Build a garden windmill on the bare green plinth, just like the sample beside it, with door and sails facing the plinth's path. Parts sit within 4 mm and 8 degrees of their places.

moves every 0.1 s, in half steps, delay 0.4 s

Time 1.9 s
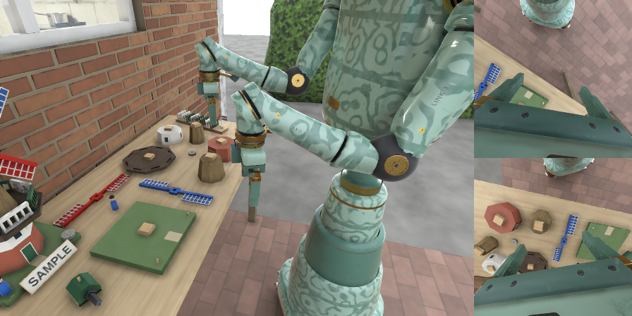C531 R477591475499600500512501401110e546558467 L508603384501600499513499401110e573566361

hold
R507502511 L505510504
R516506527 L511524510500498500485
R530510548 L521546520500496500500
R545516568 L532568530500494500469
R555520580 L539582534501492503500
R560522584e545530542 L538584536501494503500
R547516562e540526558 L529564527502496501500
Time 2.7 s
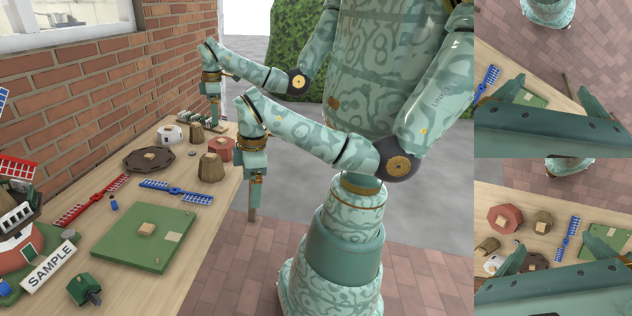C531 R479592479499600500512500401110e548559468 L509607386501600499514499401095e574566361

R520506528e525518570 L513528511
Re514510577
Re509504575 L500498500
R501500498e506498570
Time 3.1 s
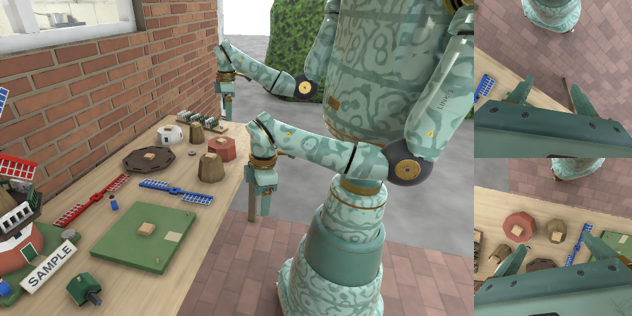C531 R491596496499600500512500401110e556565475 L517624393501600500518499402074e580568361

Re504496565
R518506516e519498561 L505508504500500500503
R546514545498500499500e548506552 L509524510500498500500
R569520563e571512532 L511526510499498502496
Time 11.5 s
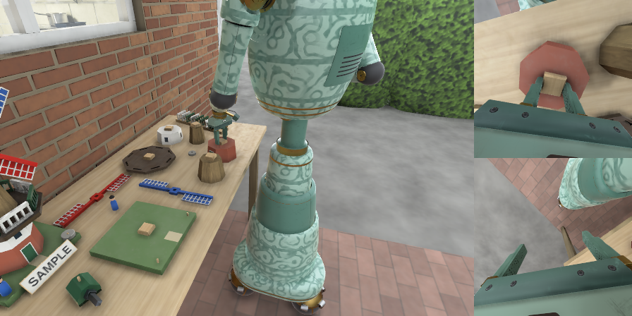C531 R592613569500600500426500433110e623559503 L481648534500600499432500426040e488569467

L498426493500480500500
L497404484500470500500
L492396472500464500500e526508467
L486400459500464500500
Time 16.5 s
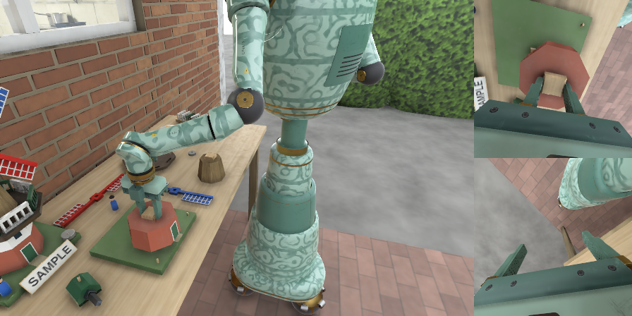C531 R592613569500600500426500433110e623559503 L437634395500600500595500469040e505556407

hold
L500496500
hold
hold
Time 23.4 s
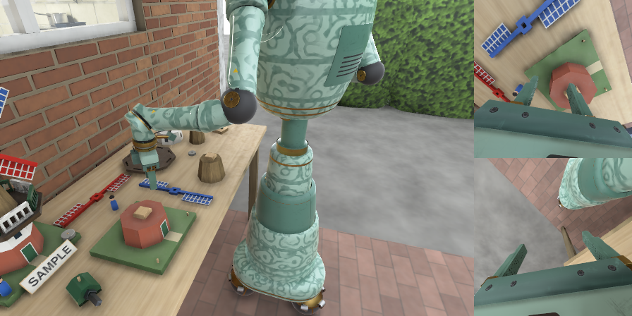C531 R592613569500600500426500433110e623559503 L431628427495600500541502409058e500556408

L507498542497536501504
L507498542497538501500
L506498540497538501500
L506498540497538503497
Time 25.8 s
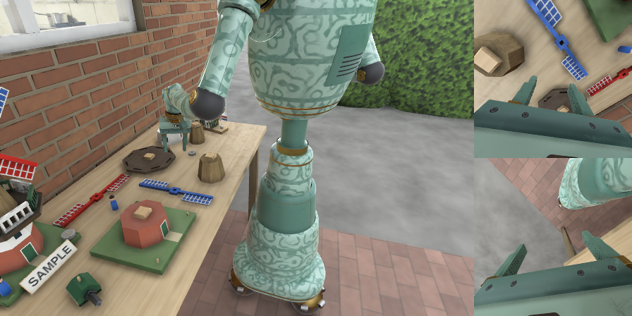C531 R592613569500600500426500433110e623559503 L439629481487599498405487473062e480559420

L507502540496536501504
L507504540495536503500
L507502542495538503500
L507502542496536501497
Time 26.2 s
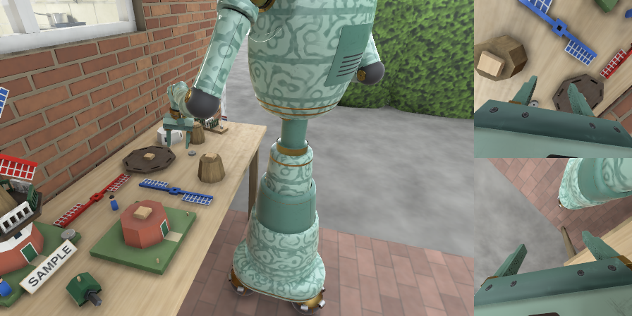C531 R592613569500600500426500433110e623559503 L440630491486599498401486502062e476560426

L506502540494536500500
L506502540493536502500
L507502540495536503500
L507504540496536501500
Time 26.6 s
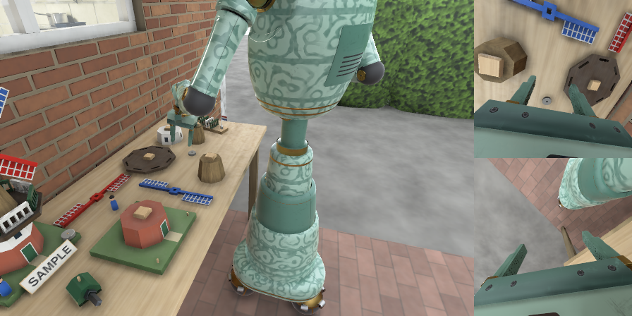C531 R592613569500600500426500433110e623559503 L442630500484599498406486530066e473561433

L507504542494536500500
L507502542493536502500
L507502540493536502504
L507504540493538502500
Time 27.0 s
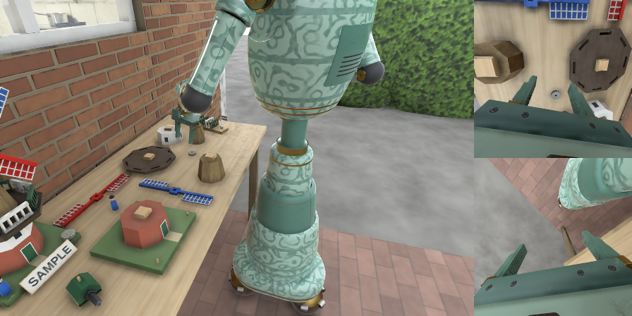C531 R592613569500600500426500433110e623559503 L443631508483599498417487555063e470562441

L507504540494538500500
L506502540494536500497
L507502540495536503500
L507504540495536503500
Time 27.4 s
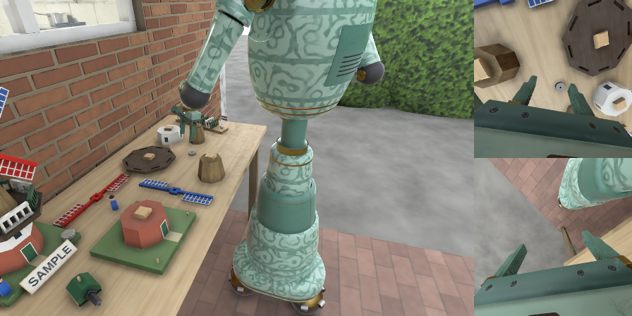C531 R592613569500600500426500433110e623559503 L445632517482598497436490576067e468562449

L507504540494536500500
L507502536494532500500
L506502532493528502500
L504502527496524501500
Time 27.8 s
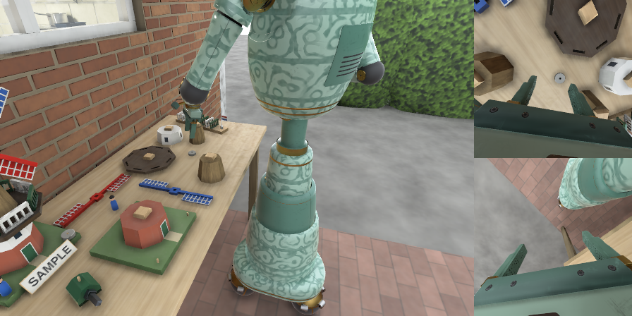C531 R592613569500600500426500433110e623559503 L446633526480598498460494591064e467561458

L503500522497520501500
L502500511
hold
L500500500500500500500
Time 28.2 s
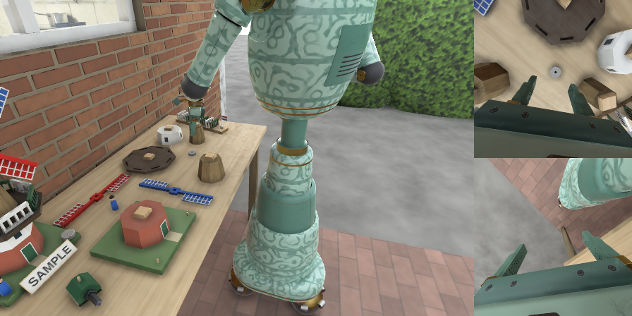C531 R592613569500600500426500433110e623559503 L447634534479598497483499598064e466560466

hold
R500500500
R500510500e500510500 L500510500e503512499
R500526500e500526500 L500526500e503530499
R500540500e498538499 L501542498e500542500
R500548500e492540497 L500548500e499544502
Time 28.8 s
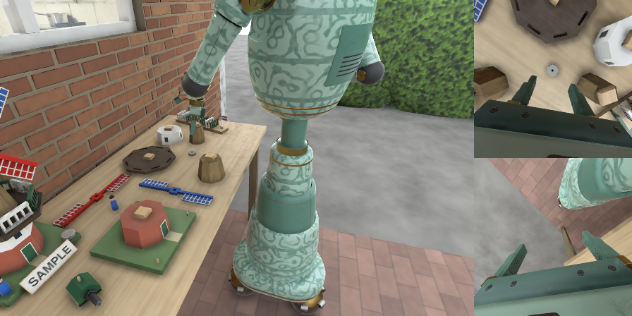C531 R592613569500600500426500433110e623559503 L448635536479598498490500599064e466559469

R501548498e492540497 L500548500e499544502
R501546498e494540498 L502546501e499544502
R500540500e498538499 L500540500e498542499
R500530500e504536501 L500530500e497542497
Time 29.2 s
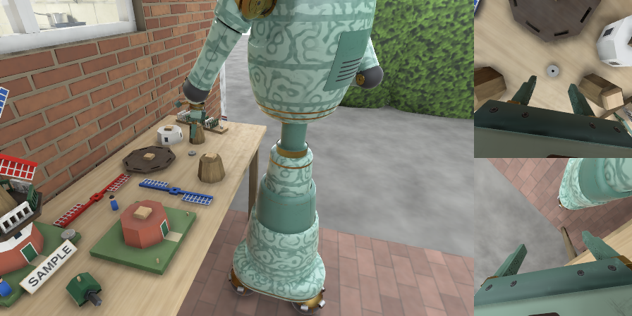C531 R592619569500600500426500433110e623564503 L448640536479598498489500599064e467565469

R500516500e508528503 L500514500e496532494
hold
hold
hold
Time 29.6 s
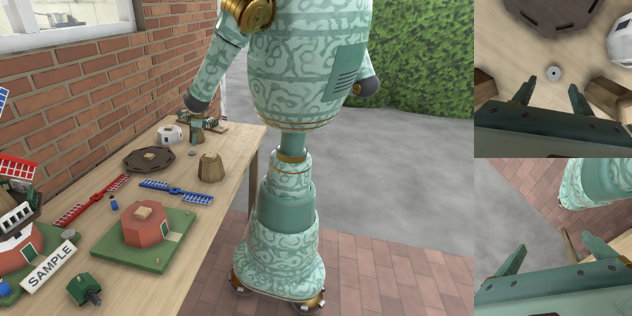C531 R592629569500600500426500433110e621573502 L448650536479598498490500599064e467574470

L500502500
hold
hold
hold
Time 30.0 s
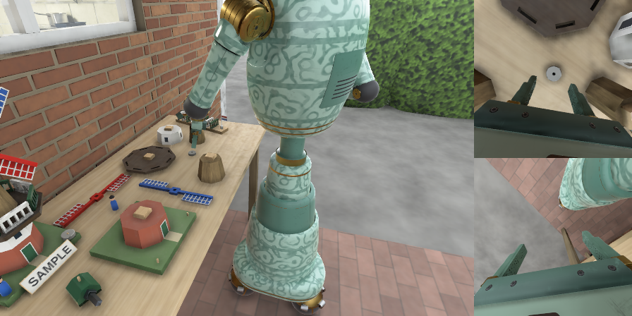C531 R592631569500600500426500433110e622576503 L448652536479598498489500599064e466578469

hold
L494512500
L487526500
L487540500501500498500
L489546501
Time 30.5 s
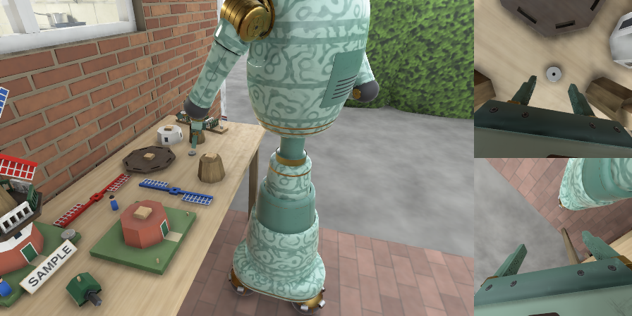C531 R592631569500600500426500433110e622576503 L448652536479598498489500599064e466578469

L494542500
L497530501
L500516500
hold
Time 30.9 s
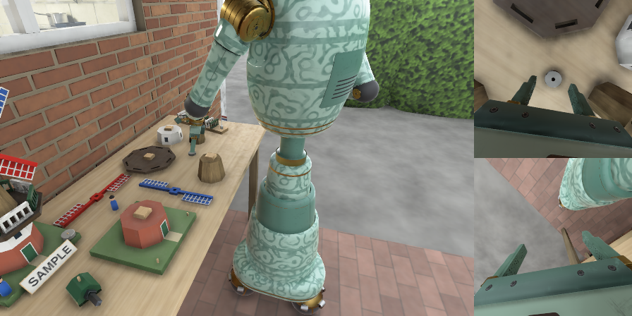C531 R592631569500600500426500433110e622576503 L445659536480598497489500599064e466578471

hold
L499500497500500500460
L498500499500500500460
L500500500500500500460
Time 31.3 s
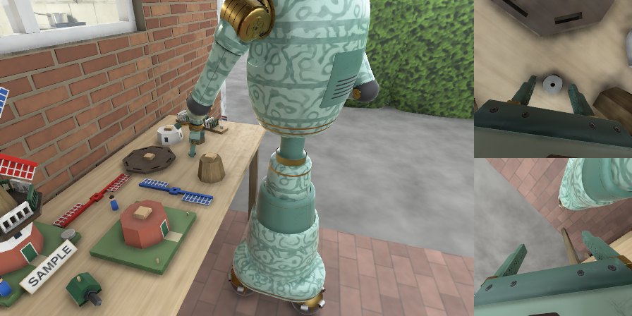C531 R592631569500600500426500433110e622576503 L445665536480598498490500599064e468578475

L500500500500500500490
L500500500500500500490
L500500500500500500490
hold
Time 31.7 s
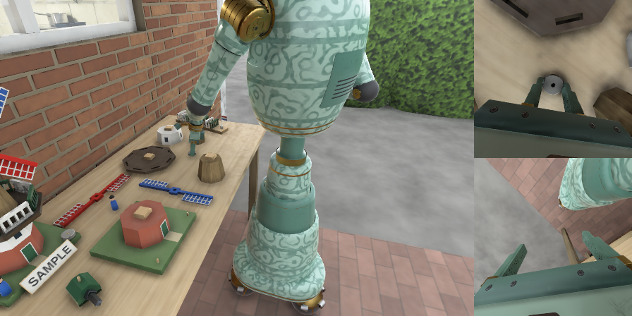C531 R592631569500600500426500433110e622576503 L444665536480598498490500599037e468578475

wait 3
L501480496500496500500
L502460488500492500500
L503448459501482498500
L505446428501474496500
L508456406501470496500
L510470396499468497500
L509482391499468497500
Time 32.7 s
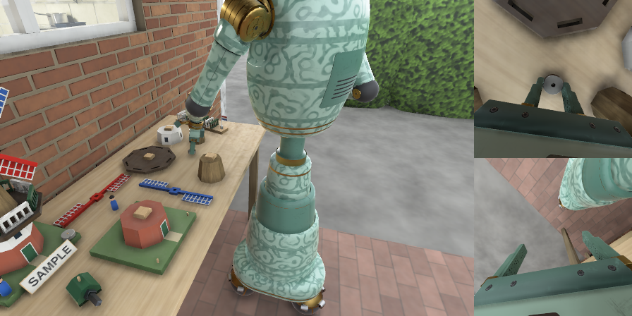C531 R592631569500600500426500433110e622576503 L445660535480598498487500599037e467578471

L508488389499468497500
L509492387499466497500
L510496387499466497500
L510498387499468497500
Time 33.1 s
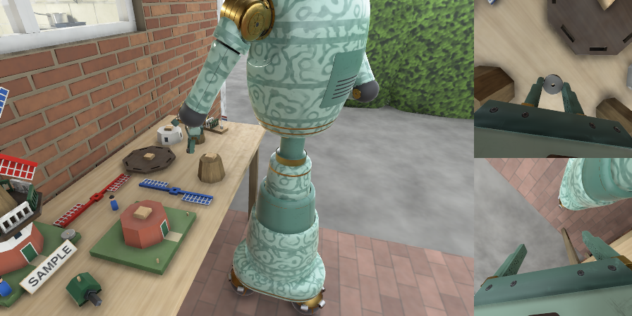C531 R592631569500600500426500433110e622576503 L446651517482598495466499594037e465578451

L510500389498468499500
L510500389498468499500
L510502389498468499500
L509504391498468499500e506446432
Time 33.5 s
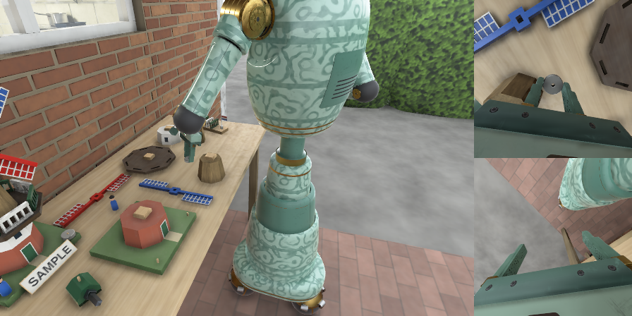C531 R592631569500600500426500433110e622576503 L448649493485599491444499583037e465574430

L510504389498468499500
L510504389497468501500
L510504389497470501500
L509506393496470501500
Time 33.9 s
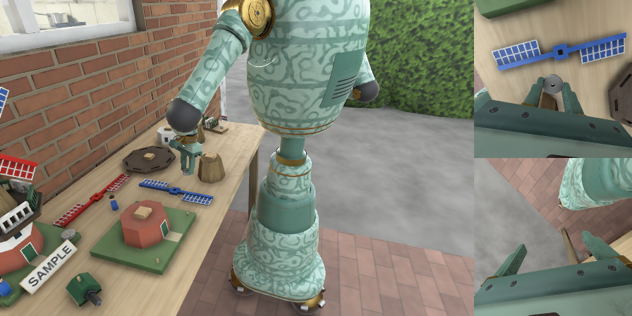C531 R592631569500600500426500433110e622576503 L451649469488599487426500567037e465563412

L509506399496472501500
L508504418497476501500
L506502443497484501500
L501502471498492499500
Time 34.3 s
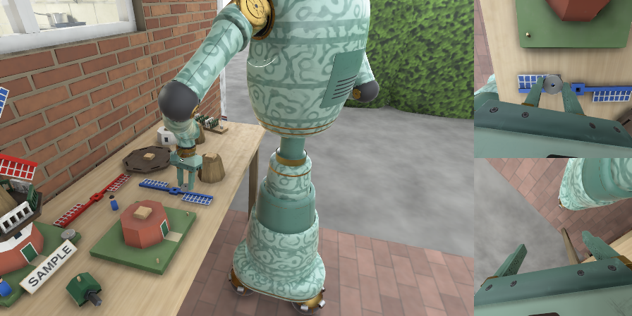C531 R592631569500600500426500433110e622576503 L453649445491598484412500547037e466549399

hold
hold
hold
hold
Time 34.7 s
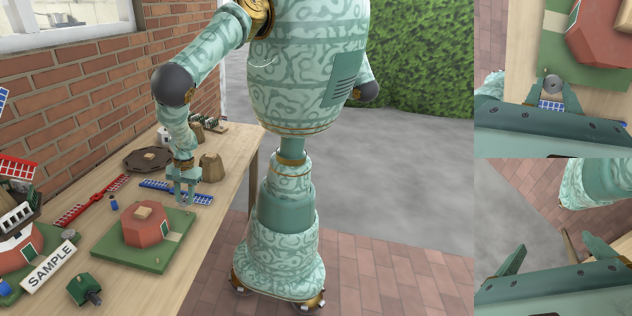C531 R592631569500600500426500433110e622576503 L455650427494598481405500531037e465539395

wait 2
L503500499
L506502496
L507504492
L507504492499500502500
L504502493
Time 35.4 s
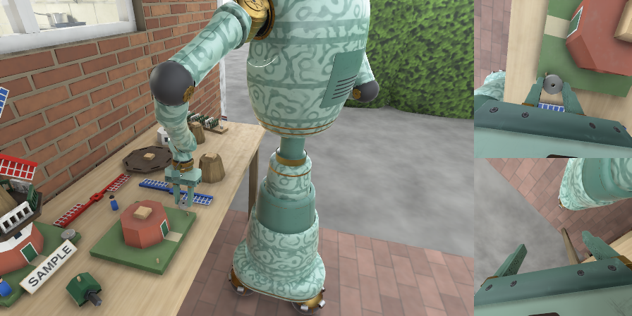C531 R592631569500600500426500433110e622576503 L454651426494598480405501530037e465539394

L504502493
L507504492
L507504492
L506504494
